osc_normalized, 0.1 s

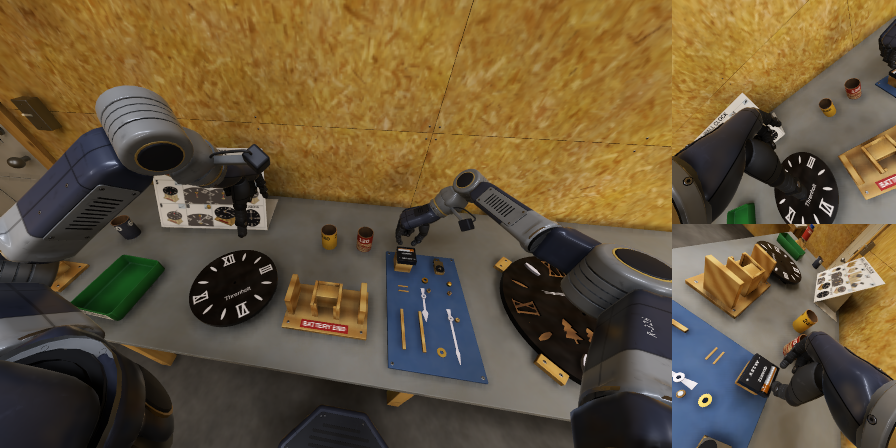R 598 -140 105, 0 0 -100, -4 100 0, 13, tips 15 27 124, 15 66 125, 7 43 75, -10 40 66, -21 39 60. L 435 229 328, 0 -1 -100, -100 0 0, 72, tips 15 12 123, 15 -105 124, 6 -44 75, -10 -40 66, -21 -39 60. Base. Camera 115 12 635, 70 10 -70, 15 -99 0

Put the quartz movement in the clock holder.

[-0.014, -0.001, -0.005, 0.000, 0.001, -0.007, 0.64, 0.000, -0.034, 0.000, 0.001, 0.031, 0.000, 0.000, 0.000, 0.000, 0.000, 0.000, 0.000, 0.000, 0.000, 0.000, 0.000, 0.000, 0.000, 0.000, 0.000, 0.000, -0.49, 0.000, 0.000, 0.000, 0.000, 0.000, 0.000, 0.000, 0.000, 0.000, 0.000, 0.000, 0.000, 0.000, 0.000, 0.000, 0.000, 0.000, 0.000]
